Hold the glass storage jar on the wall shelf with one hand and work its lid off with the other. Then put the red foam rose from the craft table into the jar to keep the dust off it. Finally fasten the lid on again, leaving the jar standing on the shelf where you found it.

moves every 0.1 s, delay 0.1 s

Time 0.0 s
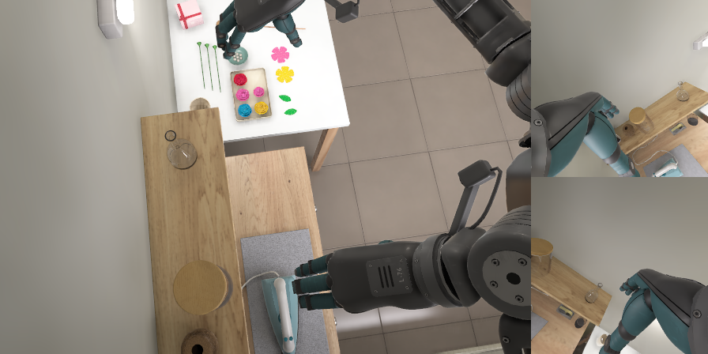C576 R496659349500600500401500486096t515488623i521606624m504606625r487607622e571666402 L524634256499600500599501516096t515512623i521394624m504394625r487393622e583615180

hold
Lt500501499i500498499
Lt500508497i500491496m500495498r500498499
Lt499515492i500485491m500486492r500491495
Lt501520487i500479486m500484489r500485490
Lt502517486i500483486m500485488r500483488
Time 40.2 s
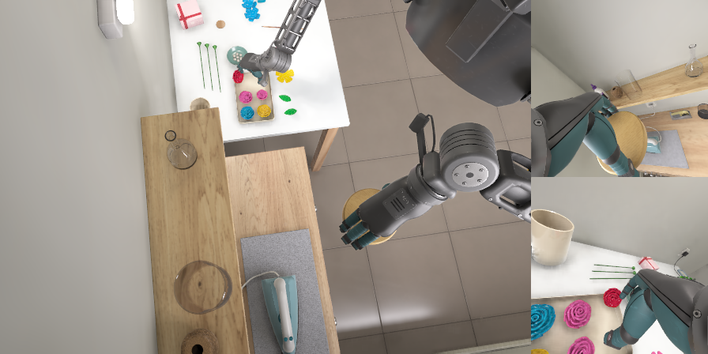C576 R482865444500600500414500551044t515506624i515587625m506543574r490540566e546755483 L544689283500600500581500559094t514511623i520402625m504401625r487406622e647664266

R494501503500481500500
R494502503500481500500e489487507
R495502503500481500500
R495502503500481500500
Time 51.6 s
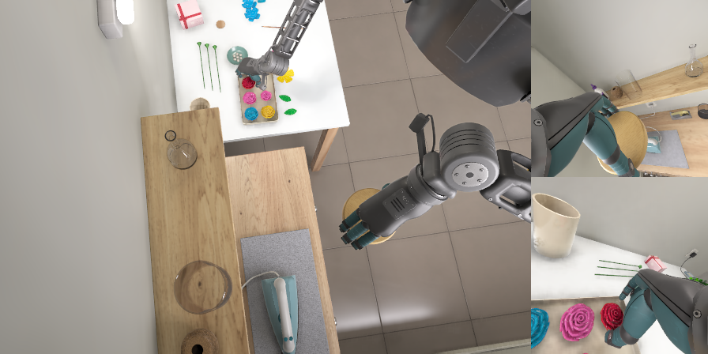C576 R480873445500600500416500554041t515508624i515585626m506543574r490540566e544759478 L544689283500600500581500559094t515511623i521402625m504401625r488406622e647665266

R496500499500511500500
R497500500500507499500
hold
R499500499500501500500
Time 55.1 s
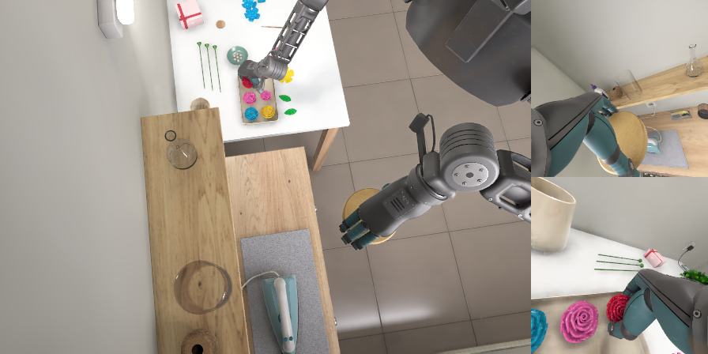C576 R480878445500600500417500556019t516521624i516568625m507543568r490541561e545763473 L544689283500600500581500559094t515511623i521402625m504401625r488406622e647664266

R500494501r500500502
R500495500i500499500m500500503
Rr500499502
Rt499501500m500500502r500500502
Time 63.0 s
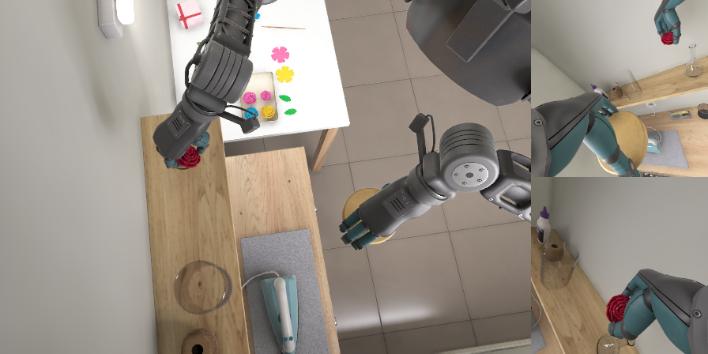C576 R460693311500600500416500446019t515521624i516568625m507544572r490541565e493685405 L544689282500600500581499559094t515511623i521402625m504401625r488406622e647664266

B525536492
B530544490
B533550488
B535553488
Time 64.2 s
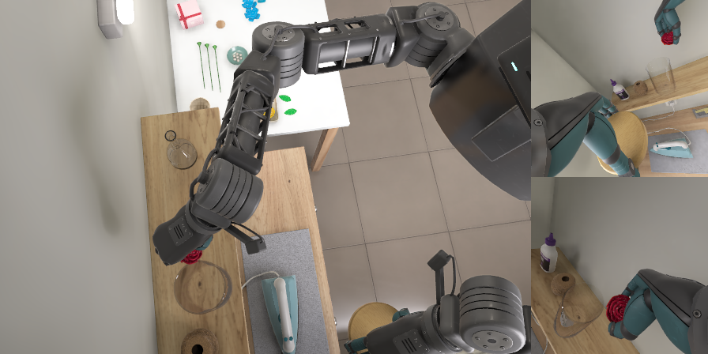C576 R463693268500600500412500452019t515521624i516568625m507544572r490541565e503685359 L544688233500600500585500552094t515511623i521402625m504401625r488406622e646664209

hold
hold
hold
R500502495
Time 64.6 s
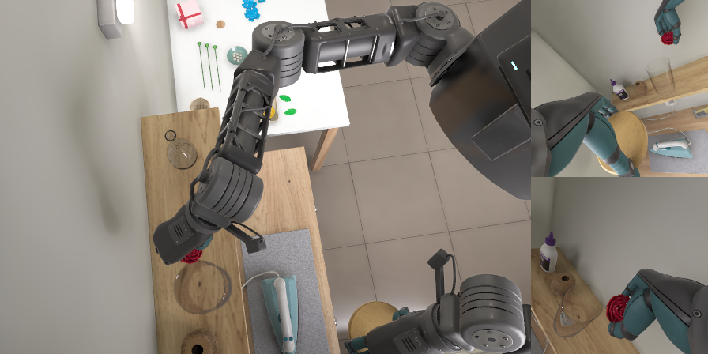C576 R463693268500600500412500452019t515521624i516568625m507544572r490541565e503685360 L544689233500600500585500553094t515511623i521402625m504401625r488406622e646664209

R501505489
R503510480
R504514473
R504517469
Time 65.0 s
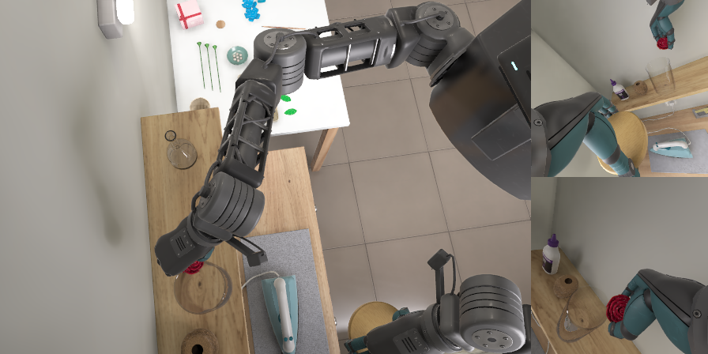C576 R464696262500600500412500452019t515521624i516568625m507544572r490541565e504685356 L544689233500600500585500552094t515511623i521402625m504401625r488406622e646664209

R504518471
R502520480 Lt500449501
R501521491
R500521498
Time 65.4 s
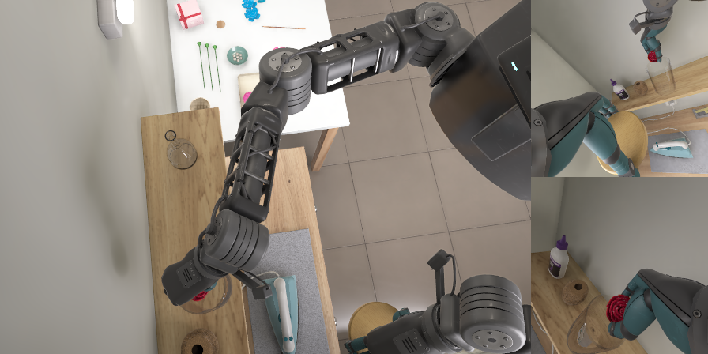C576 R465704252500600500412500452019t515521624i516568625m507544572r490541565e507687347 L544689233500600500585500553094t515511623i521402625m504401625r488406622e646664209

R500519499
R500517500
R501513500
R500508500
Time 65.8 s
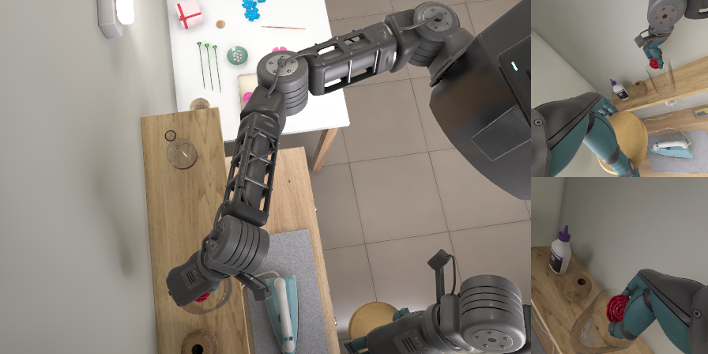C576 R466712252500600500412500452019t515521624i516568625m507544572r490541565e506692348 L544689233500600500585500552094t515511623i521402625m504401625r488406622e646664209

R500503500
hold
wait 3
R499499500
hold
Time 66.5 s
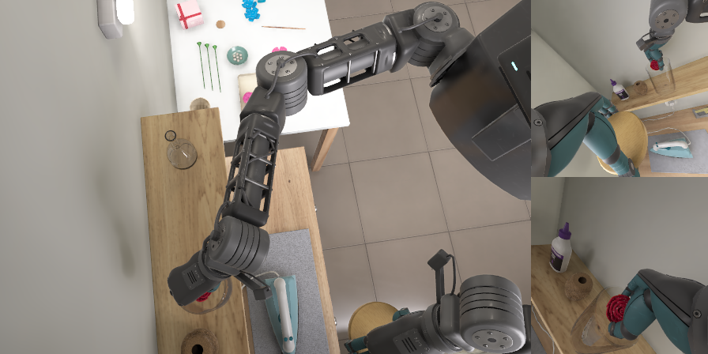C576 R466713252500600500412500452019t515521624i516568625m507544572r490541565e506693348 L544689233500600500585500552094t515511623i521402625m504401625r488406622e646664209

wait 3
Rt500501500i500499500
Rt500498500i500502500
Rt500495500i500505500
Rt500491500i500512500
Rt500495500i500510500m500500501r500500501
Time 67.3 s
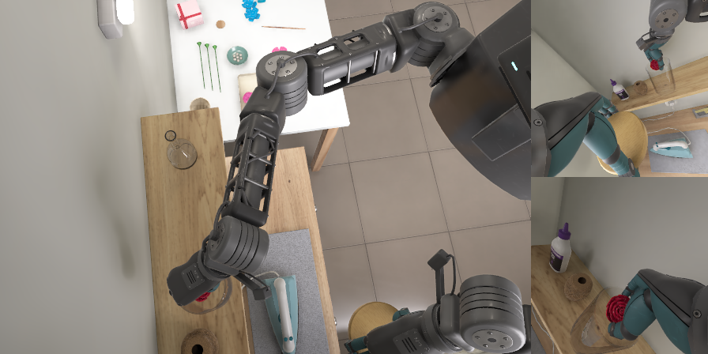C576 R465713252500600500412500452024t515518624i516571626m507544572r490541565e506693348 L544689233500600500585500552094t515511623i521402625m504401625r488406622e646664209

hold
Rm500500501
Ri499501500
Ri499501500
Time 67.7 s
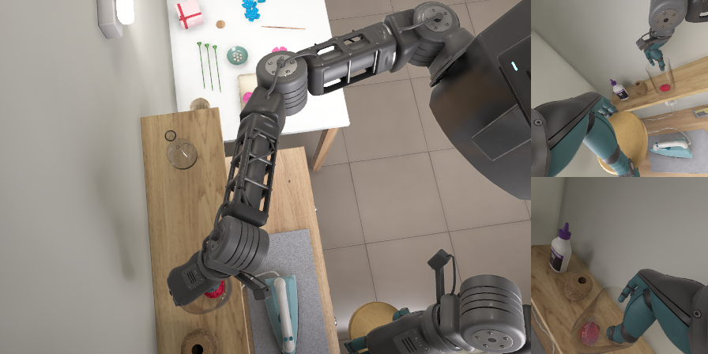C576 R465713252500600500412500452032t515514624i516578626m507544573r490541566e506693348 L544689233500600500585500552094t515511623i521402625m504401625r488406622e646664209

Ri499502500m499500501
hold
hold
hold
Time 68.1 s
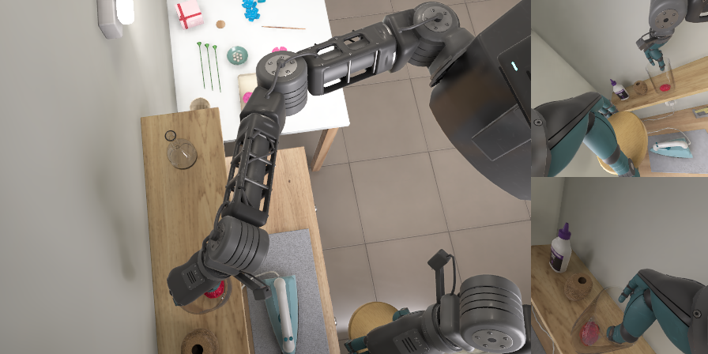C576 R465713252500600500412500452032t515515624i515579626m506544574r490541566e506693348 L544689233500600500585500552094t515511623i521402625m504401625r488406622e646664209

R500494500
R500487500e501489498
R500479500
R500475502i500499500
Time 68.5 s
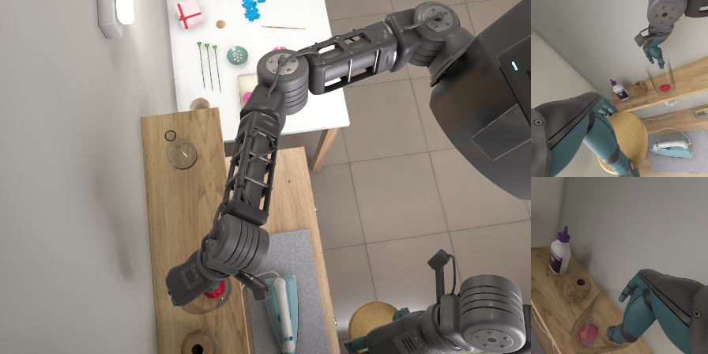C576 R465709252500600500412500452032t515515624i515580626m506544574r490541566e506691348 L544689233500600500585500552094t515511623i521402625m504401625r488406622e646664209

R499471510
R497470521
R495476532
R495485536
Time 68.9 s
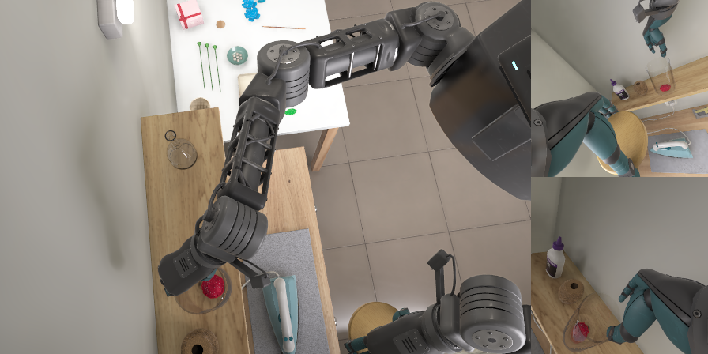C576 R464697258499600500412500452032t515515624i515579626m506544574r490541566e506686350 L544689233500600500585500552094t515511623i521402625m504401625r488406622e646663209

R495492530
R497496520
R499498509
hold
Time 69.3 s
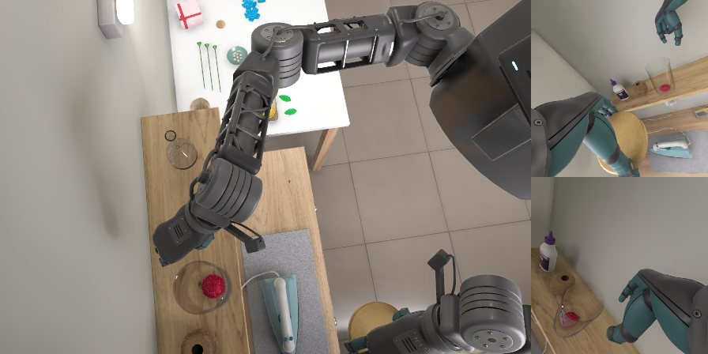C576 R463694269499600500412499452032t515515624i515579626m506544574r490541566e503686360 L544689233500600500585500552094t515511623i521402625m504401625r488406622e646664209

R500500500
Lt499448500i499532499
B500499499
B501500490
B502503474
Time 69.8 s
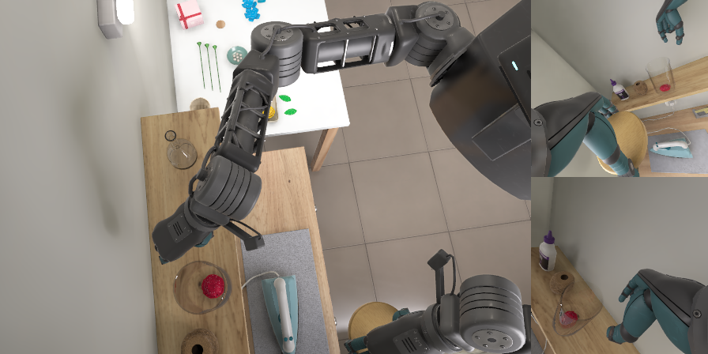C576 R463694269500600500412500452032t515515624i515579626m506544574r490541566e502686361 L544689233500600500585500552094t514511623i521402625m504401625r488406622e646663209

B503506457
B504508444
B505509436
B504509435
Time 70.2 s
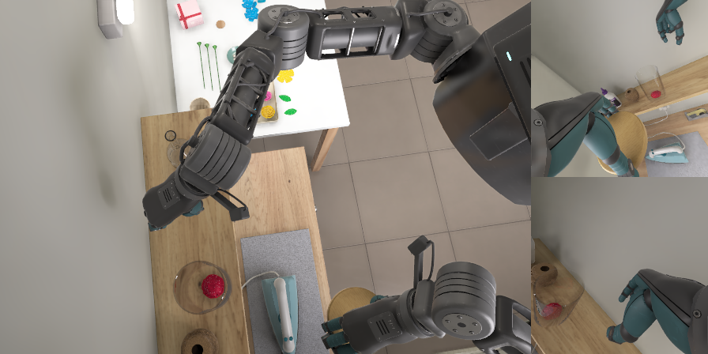C576 R456694286500600500407500462032t515515624i515579626m506544574r490541566e506686372 L534689241500600500590499543094t514510623i521402625m504401625r488406622e632663206

Lt501449500 B503508441
B502507452
B501505468
B501502486
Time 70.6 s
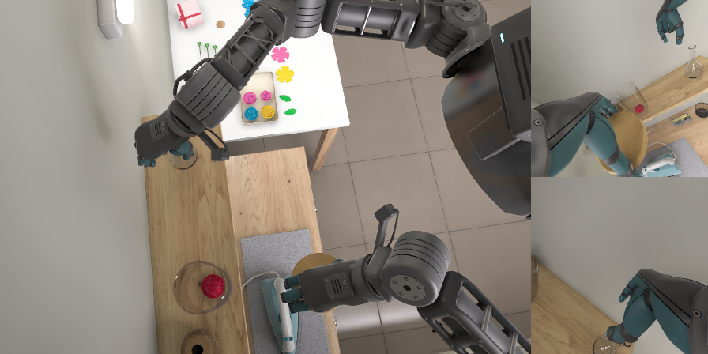C576 R451694313500600500402500479032t515515624i515579626m506544574r490541566e515686389 L519689255501600500596499526094t514510623i521402625m504401625r488406622e610663203

hold
hold
Lt502449500
hold
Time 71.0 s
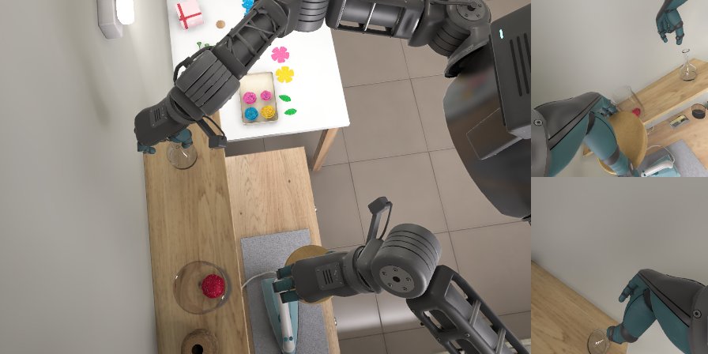C576 R451694317500600500402500481032t515515624i515579626m506544574r490541566e517686391 L518689257501600500597499524093t514510623i521402625m504401625r488406622e607663203

hold
hold
Rt500488500i500512500 L492501499500501500500
Rt500481500i500519500 L483502498500503500500
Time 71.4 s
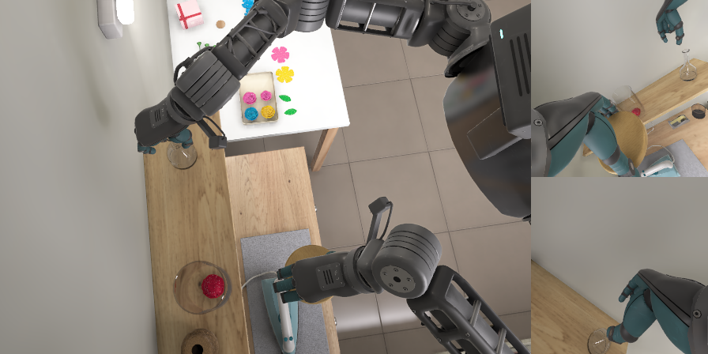C576 R451694317500600500402500481032t515514624i515580626m506544574r490541566e517686391 L517689257500600500597500524093t515510623i521402625m504401625r488406622e607663203

L469505497500505500500
L458506496501506499500
L449508496501507499500
L446508495501508500500
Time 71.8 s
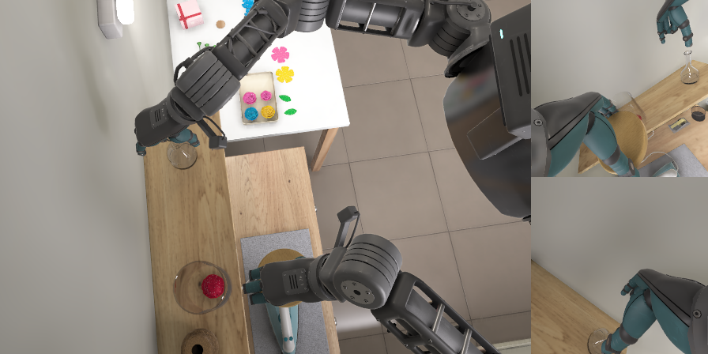C576 R451694317500600500402500481060t515496624i515598626m506544574r490541566e517686391 L503691256502600501599498516093t515510623i521402625m504401625r488406622e600665207

L445509495501508500500
L445508494501508500500
L447508495500508501500
L451507495500507501500
